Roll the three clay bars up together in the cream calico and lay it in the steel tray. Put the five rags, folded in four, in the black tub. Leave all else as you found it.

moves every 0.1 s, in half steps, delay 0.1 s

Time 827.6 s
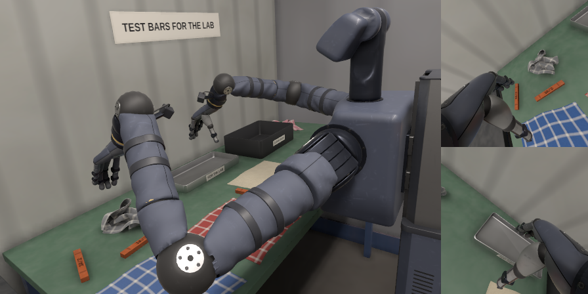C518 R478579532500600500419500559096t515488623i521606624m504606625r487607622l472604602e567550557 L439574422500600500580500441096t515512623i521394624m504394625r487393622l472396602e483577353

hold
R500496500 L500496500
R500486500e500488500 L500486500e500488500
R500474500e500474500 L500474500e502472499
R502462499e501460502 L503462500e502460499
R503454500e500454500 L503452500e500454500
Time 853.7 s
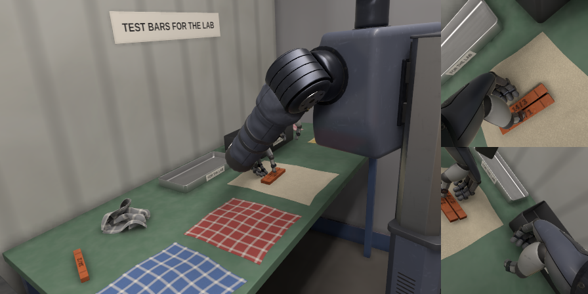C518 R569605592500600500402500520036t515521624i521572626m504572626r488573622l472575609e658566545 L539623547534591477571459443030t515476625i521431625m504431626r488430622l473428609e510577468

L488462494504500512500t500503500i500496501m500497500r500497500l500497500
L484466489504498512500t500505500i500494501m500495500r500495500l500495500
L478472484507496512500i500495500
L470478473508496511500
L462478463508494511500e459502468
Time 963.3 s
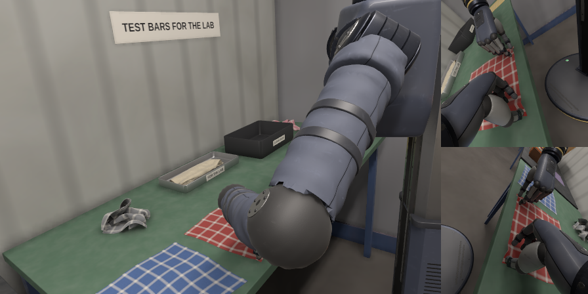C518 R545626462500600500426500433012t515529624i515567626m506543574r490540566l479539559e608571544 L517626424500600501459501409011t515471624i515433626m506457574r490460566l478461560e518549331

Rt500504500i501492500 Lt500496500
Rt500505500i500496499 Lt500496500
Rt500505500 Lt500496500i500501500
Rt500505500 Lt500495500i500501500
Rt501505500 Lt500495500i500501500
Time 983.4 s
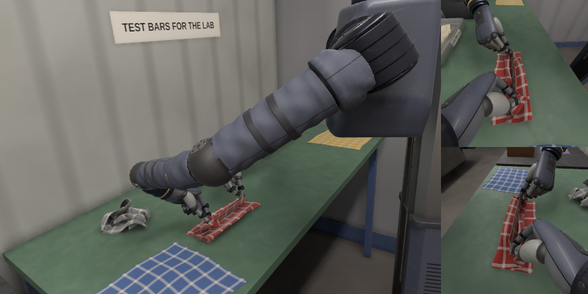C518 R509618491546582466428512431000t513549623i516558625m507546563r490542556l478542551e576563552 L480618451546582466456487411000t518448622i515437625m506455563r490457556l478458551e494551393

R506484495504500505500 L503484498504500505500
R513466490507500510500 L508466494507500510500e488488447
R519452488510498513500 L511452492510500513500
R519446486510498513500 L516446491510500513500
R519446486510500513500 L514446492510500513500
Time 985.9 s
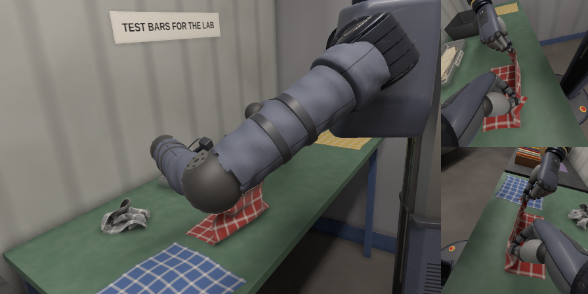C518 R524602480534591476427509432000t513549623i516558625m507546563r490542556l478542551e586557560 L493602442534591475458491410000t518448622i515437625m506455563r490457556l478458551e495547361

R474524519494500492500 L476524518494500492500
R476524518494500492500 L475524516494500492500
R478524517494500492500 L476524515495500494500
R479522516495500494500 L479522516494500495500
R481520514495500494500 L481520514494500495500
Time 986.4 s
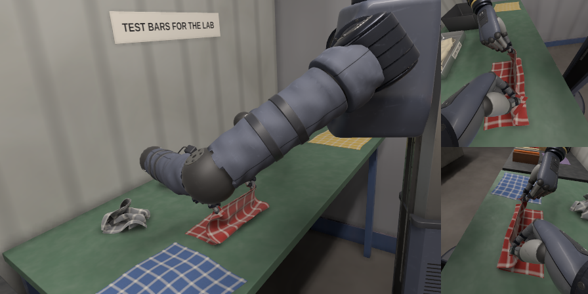C518 R518608484541586470428511432000t513549623i516558625m507546563r490542556l478542551e583559558 L487608447541586470457489410000t518448622i515437625m506455563r490457556l478458551e494550373

R481520514495500494500 L481520514496500495500
R481520514496500495500 L481522514496500495500
R482520513498500494500 L481520512496502495500
R484520512498500494500 L481520512496502495500
R484520512496500495500 L482520513496500495500
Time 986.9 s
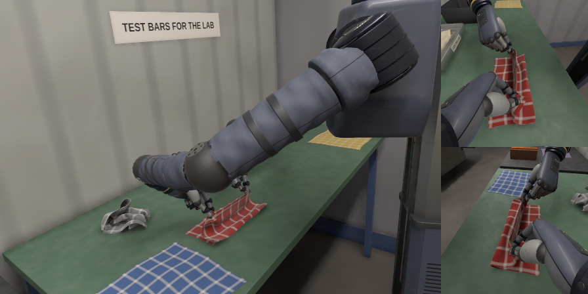C518 R513614488546583467429512431000t513549623i516558625m507546563r490542556l478542551e579561555 L482614450545583467456488411000t518448622i515437625m506455563r490457556l478458551e493551385

R484520512498500497500 L484520512495500496500
R486520511498500497500 L483520510496500498500
R487520510496500495500 L486520511498500497500
R489518508 L489518508498500497500
R490514507498500497500 L492514506498500497500
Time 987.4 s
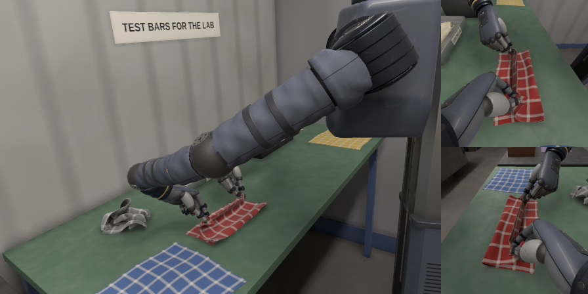C518 R509619491549580465429513431000t513549623i516558625m507546563r490542556l478542551e575564552 L478619453549580464456487411000t518448622i515437625m506455563r490457556l478458551e494550400

R495508504
L498502501
hold
hold
hold
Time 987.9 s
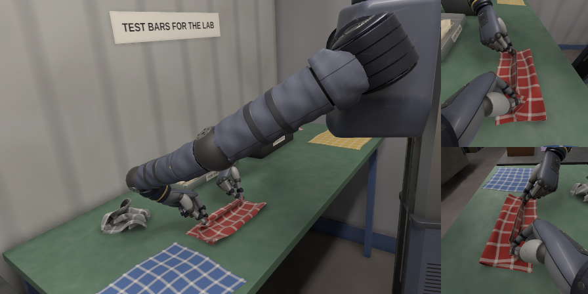C518 R508620491550579464429513431000t513549623i516558625m507546563r490542556l478542551e573564550 L477621454550579464456487411000t518448622i515437625m506455563r490457556l478458551e496549407

hold
R500500503t506527485i506471484m500499501 L499498498t501476486i506531485r500500501l500500501
R501498504t504508495i503486493m500500502r500499502l501498502 L498498497t499496496i503517493m500500502l501501503
R501498504501500502500t502484501i500504499m500496507r500498505l501498506 Lt498515501i501500499m500501506r500501505l501502507
R501498504t502478501i499511500m500497508r500498509l501498507 L496498498t497526502i500494500m500501506r500502505l500501505
R502500506t501475500i498513501m500499507l500499505 L495498496501500502500t496527501i499492501r500501504l500501503
R501498504501500502500t500485500i499509501 L496498498t498518501i499494501m500500502l500500502
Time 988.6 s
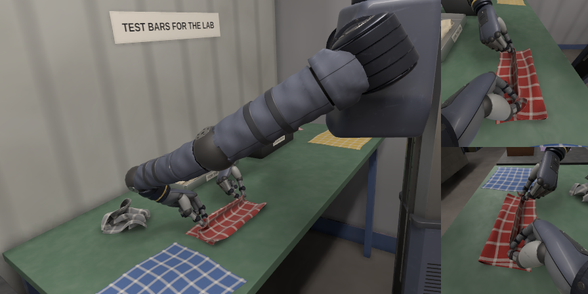C518 R508620492549579464429513431000t515537624i516562624m507542570r490540562l479539557e574564551 L477620453550579464456487411000t517461623i516436624m507456568r490458561l478460556e495549407

R501498504t499495500i499502500r500500502l500500501 L495498496501500502500t500506500m500500502r500500502
R502496506501500502500i500499500m500501502 L495496496t500499500m500500502r500500502l501500502
R503496508501500502500 L495498496502500503500i500501500m500500502r500500502
R502496509502500503500t500496500i500504500 L492496496502500503500t500502500i500498500m500500502r500500502
R502490513505500506500e509484516 L488492494503500508500m500500502
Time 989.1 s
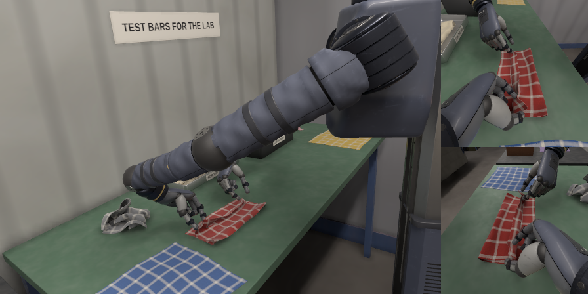C518 R509620494548580465429513431018t515524624i515570625m507544574r490540566l479539559e575563552 L475620453548580465456487411018t515476624i515430625m507456571r490459564l479461559e495549405

R505484516508498511500 L485484494507500512500i500498500r500501501
R507474522512496519500 L483476490512498519500m500500502
R508468524512496523500 L480470487514496522500r500501501e487492410
R508466521515498524500 L481466482515494524500e489488408
R509470516515498524500 L483468478515492524500
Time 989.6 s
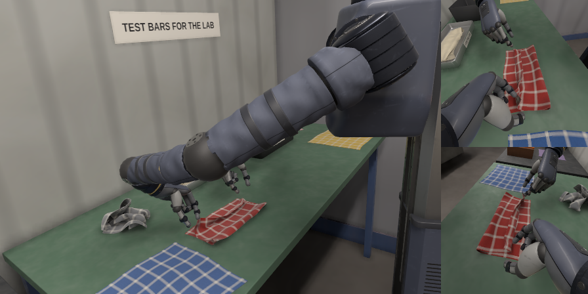C518 R509615500537589473429509430025t515520624i515574625m507544574r490540566l479539559e580558558 L470615451537589472459488410022t515479624i515428626m507456574r490460566l479461559e492548390

R509474508515496524500 L486472468515490524500
R513480500515494524500 L489474458515488524500
R517482492515492524500 L495474446515486524500
R520482490515490524500 L500474437515484524500
R520482487514490522500 L504476435514482522500
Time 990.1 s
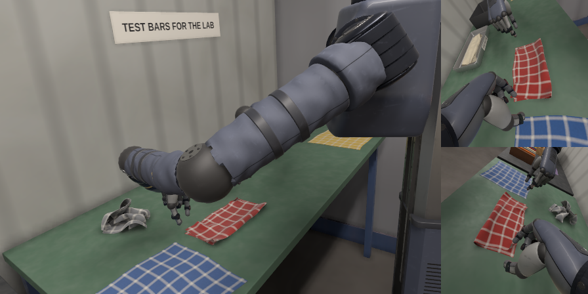C518 R512609502517598488431504428025t515520624i515574625m507544574r490540566l479539559e588552563 L466608442517598488470493405022t515479624i515428626m507456574r490460566l479461559e494546364

R520484487512490519500 L503478438513482520500
R518490491511492514500 L504484449509486516500
R514494492508494511500 L502488463507490512500e526482445
R508496497503496508500 L500494480503494508500
L500498493
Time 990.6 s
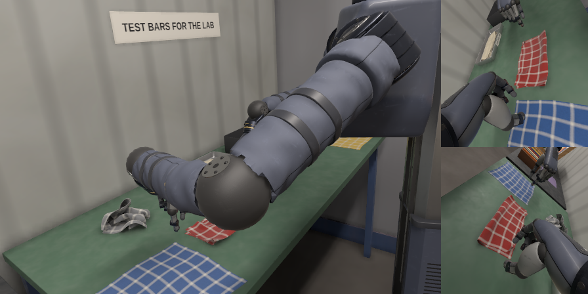C518 R516605499501600500436501423025t515520624i515574625m507544574r490540566l479539559e593549565 L466602427500600499485499401022t515479624i515428626m507456574r490460566l479461559e503542341

hold
hold
R484506479t500495500i500505500
R470510460t500494500i500506500
R458514444
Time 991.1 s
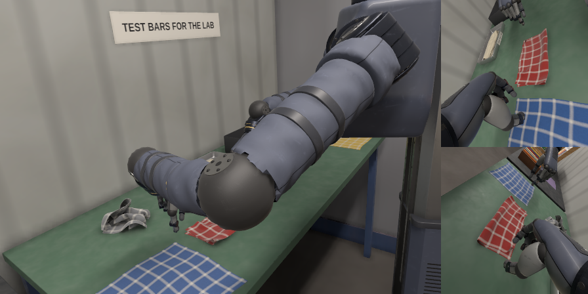C518 R515605498500600500437500423026t515518624i515575625m507544574r490540566l479539559e592550564 L466602427499600499486499401022t515479624i515428626m507456574r490460566l479461559e504541339

R452518439
R451520434
R454522435
R460524443
R465526454
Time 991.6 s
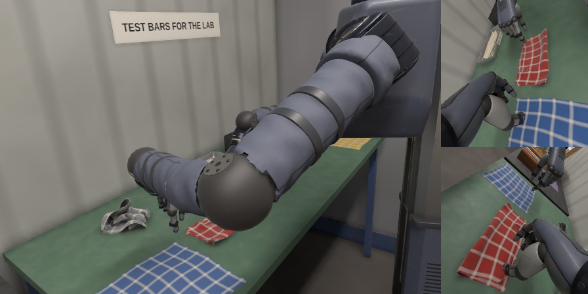C518 R503610481501600500437500422033t515514624i515580625m507544574r490540566l479539559e577564552 L466602427499600499486499401022t515479624i515428626m507456574r490460566l479461559e504541339

R474530465
R482536473
R488540481
R492540489
R495534494
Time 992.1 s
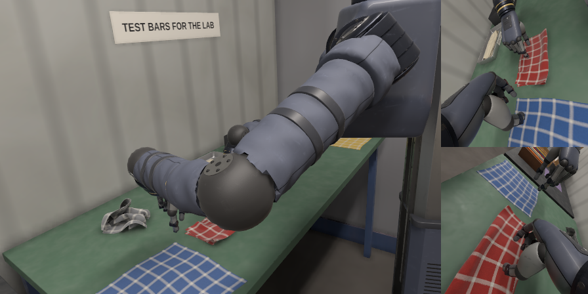C518 R496620472501600500437500423033t515514624i515580625m507544574r490540566l479539559e571570543 L466602427499600499486499401022t515479624i515428626m507456574r490460566l479461559e504541339

R499528498
R500522500
R501518502
R500512500
R501512502
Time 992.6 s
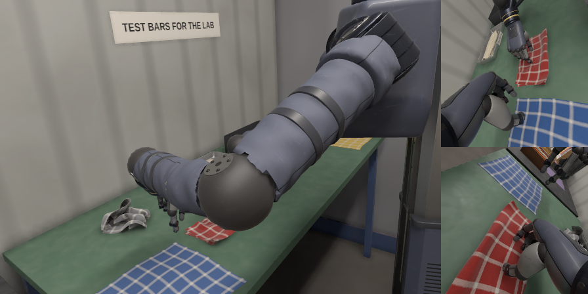C518 R495626471500600500437500422034t515513624i515579625m507544574r490540566l479539559e571572540 L466602427499600499486499401022t515479624i515428626m507456574r490460566l479461559e504541339

Rt501506501i500496501
hold
Ri500495500
R502514503i500494500
Ri500494500
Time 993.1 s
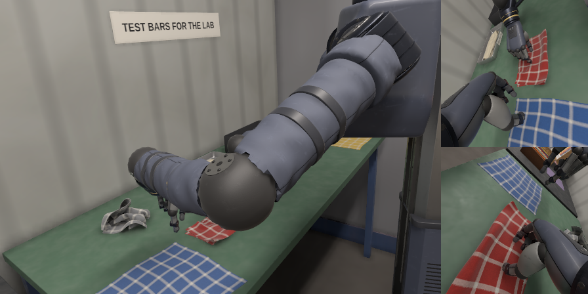C518 R495626471500600500437500422031t515514625i515577626m507544574r490540566l479539559e571572540 L466602426499600499486499401022t515479624i515428626m507456574r490460566l479461559e504541339

Rt500500499i500495500
Ri500494500
Ri500493500
hold
Ri501492499
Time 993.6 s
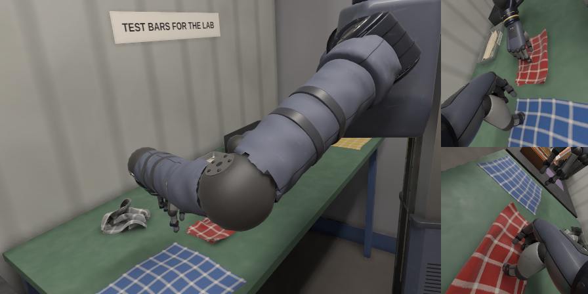C518 R495626471499600499437499422030t515513624i514572626m507544574r490540566l479539559e571572540 L466602426499600499486499401022t515479624i515428626m507456574r490460566l479461559e504541339

Rt501502500i501496499
Rt501516499i502484496m500500498r500500498l500500499
Rt502529494i504474490m500500497r500500497l500500497
Rt503538489i506468485m500500497r500500497l501500497
Rt503530489i504477488m500500497r500500497
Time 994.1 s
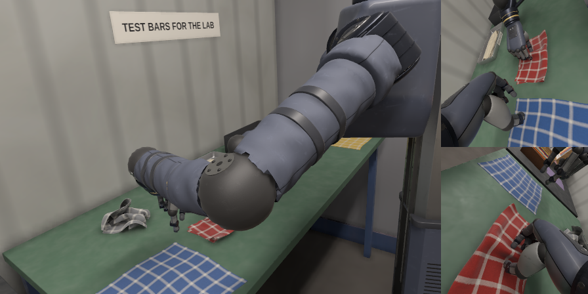C518 R495626471500600500437500423009t515525623i517553621m507544573r490540565l478539558e571572540 L466602427499600499486499401022t515479624i515428626m507456574r490460566l479461559e504541339

Rt503524491i503483492m500500497r500500497l501501498
Ri503482492m500500497r500500497l501501498
Rt503526490i503481490m500500497r500500497l500500498
Rt504528489i504479489m500500497r500500497l500500498
Rt504529488i504478488m500500497l500500498
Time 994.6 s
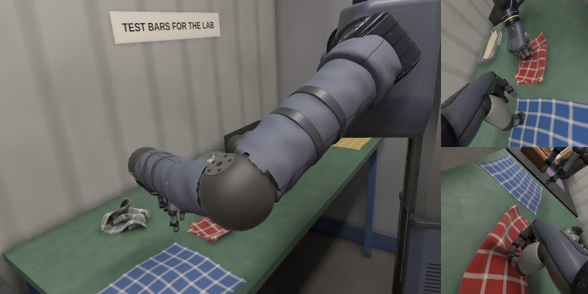C518 R495626471500600500437500422000t515532622i518547621m507544568r490540560l479540554e571572540 L466602426499600499486499401022t515479624i515428626m507456574r490460566l479461559e504541339

Rt504530487i505476487m500500497r500501498l500501498
Rt504532486i505475486m500500497
R501512504502500499500t505533486i506475485m500501498l500501499
Rt505535485i506474484r500501499l500501499
hold
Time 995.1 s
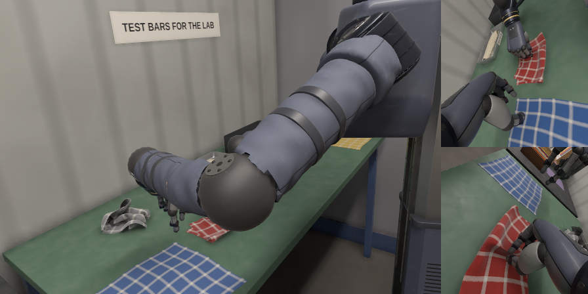C518 R495626471500600500437500422000t514531623i518545622m507545563r490541557l479541552e571572540 L466602426499600499486499401022t515479624i515428626m507456574r490460566l479461559e504541339

Rt505536484i506473484r499501499
Ri506473483r499501499
Rt505538483i506472482r499502499
L498500501
hold
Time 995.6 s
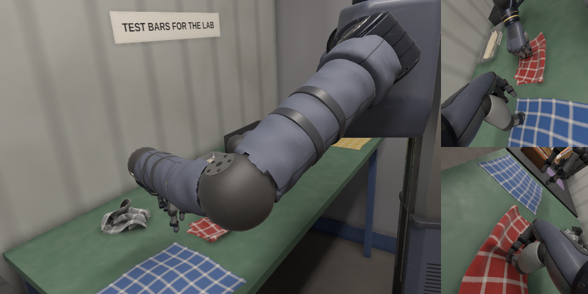C518 R495626471500600500437500422000t514531624i518543623m507545563r490543556l478542551e570572540 L466602426499600499486499401022t515479624i515428626m507456574r490460566l479461559e504541339

Rt506541482i507471480
hold
Ri507470479
Rt506541481
R498500501
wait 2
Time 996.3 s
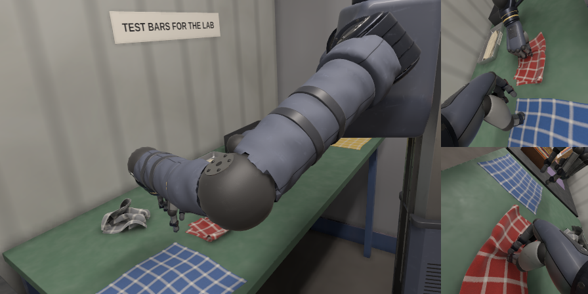C518 R495626471500600501437501423000t513533625i518544623m507545563r489543556l478542551e570572540 L466602427499600499486499401022t515479624i515428626m507456574r490460566l479461559e504541339

hold
R502502499
hold
Rt508539481
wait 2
R500496500
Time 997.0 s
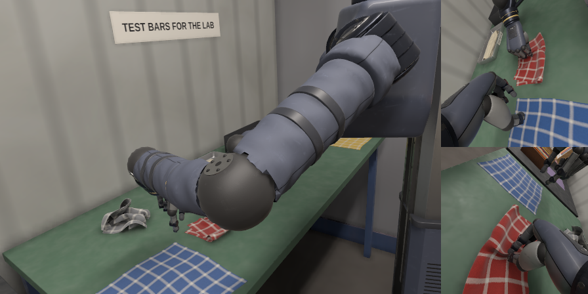C518 R495626471500600501437501422000t512534625i518544623m507545563r489543556l478542551e570572540 L466602427499600499486499401022t515479624i515428626m507456574r490460566l479461559e504541339

R499492498
R499486498
R499480498498500501500
R499474498
R500470500
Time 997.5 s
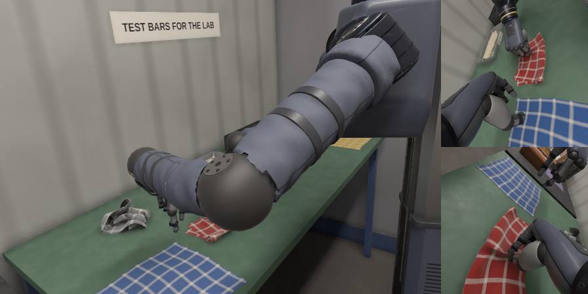C518 R495623471500600500437500422000t511534625i518544623m507545563r489543556l478542551e570571541 L466602427499600499486499401022t515479624i515428626m507456574r490460566l479461559e504541339

R500464500
R498462501
R500466500
R500474500
R500484500
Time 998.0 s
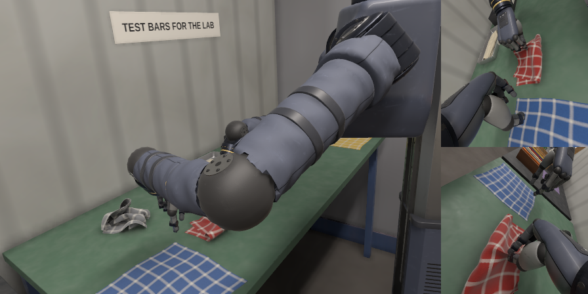C518 R495613471500600500437500422000t511534625i518544623m507545563r489543556l478542551e568569543 L466602427499600499486499401022t515479624i515428626m507456574r490460566l479461559e504541339

hold
hold
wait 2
R502514499
R503528500
R501536502
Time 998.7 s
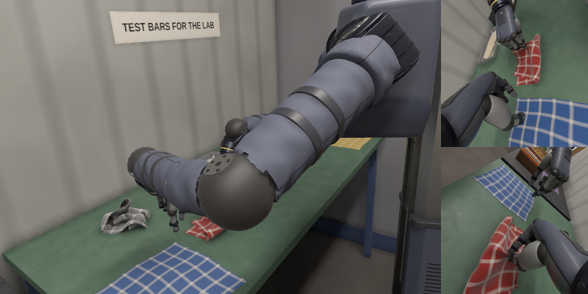C518 R495613471500600500437500422000t511534625i518544623m507545563r489543556l478542551e568569543 L466602427499600499486499401022t515479624i515428626m507456574r490460566l479461559e504541339

R501538502
R501538502
R501532502
R501524502
R501516502
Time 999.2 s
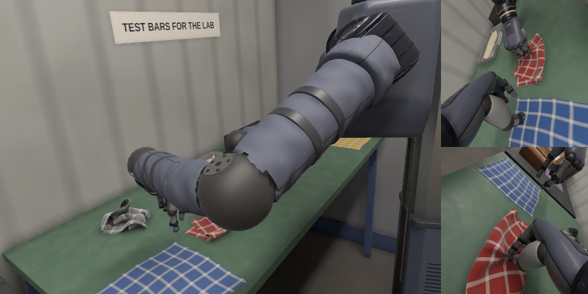C518 R495623471500600500437500422000t511534624i518544623m507545563r489543556l478542551e570571541 L466602427499600499486499401022t515479624i515428626m507456574r490460566l479461559e504541339

R500512500
R500510500
R500508500
R500506500t508538482i507470480
Rt506525490i503484490m500499502r500499502l500499501
